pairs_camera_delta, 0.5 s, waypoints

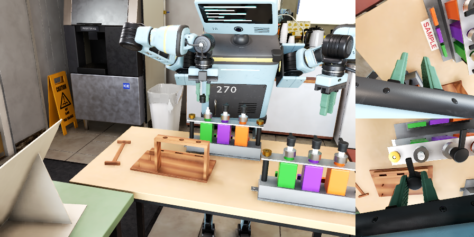R 98 -80 1221, 0 94 34, 99 6 -15, 24. L 489 -26 1026, 0 94 34, -80 21 -57, 27. Base. Camera 576, 0 -94 -34

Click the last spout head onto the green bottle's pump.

R: position x=+23 y=+13 z=+25 rotation rx=+0.1 ry=+5.6 rz=+1.7 grip=-24 | L: position x=+0 y=+0 z=+0
